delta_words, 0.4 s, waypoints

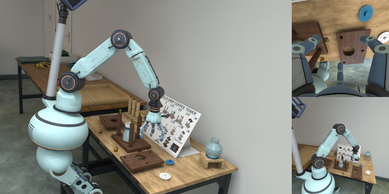R 99 700 1518, 0 100 0, -9 0 -100, 107, tips 0 -62 146, 53 31 147, -53 31 146. Base. Camera 839, 3 30 95, 100 -9 0

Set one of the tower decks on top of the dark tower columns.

R right 20 down 53 near 81 cw 31 open 1t500500500i501500500m500500500 B500500500
